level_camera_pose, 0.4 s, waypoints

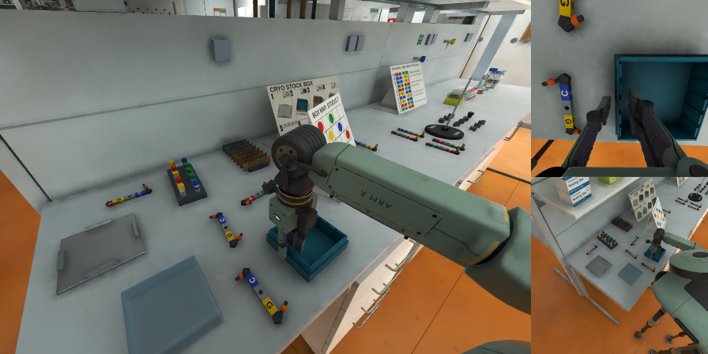R 54 404 302, 0 100 0, 78 0 63, 28. Base. Camera 453, 0 57 82, 100 0 0
R513601326500600500578500563028 B500500500

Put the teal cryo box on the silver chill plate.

R513601326500600500577500564000
